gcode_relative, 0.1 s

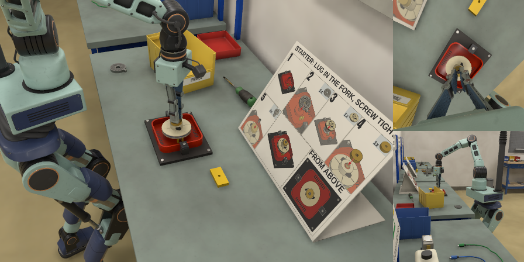R 276 -340 86, 0 0 -100, -83 -56 0, 9. Base. Camera -156 -1090 729, 43 65 -63, 83 -55 0

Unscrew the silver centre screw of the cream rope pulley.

G91 G1 X0.0 Y0.0 Z0.0 A0.0 B0.0 C0.0 S23.5
